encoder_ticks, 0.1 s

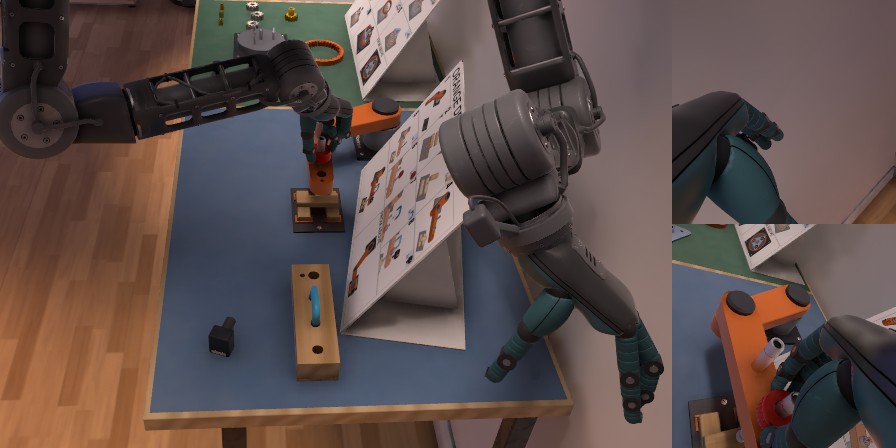R joints 15 15 -107 114 31 -64 -35, -81 89 898, -1 0 -100, -76 65 0, 31, tips 15 22 125, 24 68 126, 6 69 126, -10 40 66. L joints 30 19 -28 105 -9 -109 91, 585 240 1116, 26 -9 -96, -37 -93 -1, 96, tips 15 12 123, 21 -106 124, 4 -106 125, -13 -107 122. Torso joints 530. Camera 957 -28 1628, -75 11 -65, 9 99 7
2218,2217,826,3345,2401,1316,1644,31,15,22,125,24,68,126,6,69,126,-10,40,66,2384,2267,1726,3239,1945,808,3089,96,15,12,123,21,-106,124,4,-106,125,-13,-107,122,530

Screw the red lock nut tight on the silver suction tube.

2210,2221,828,3349,2380,1314,1662,14,16,36,122,23,61,124,6,63,123,-10,40,63,2384,2267,1726,3239,1945,807,3089,96,15,12,123,21,-106,124,4,-106,125,-13,-107,122,530
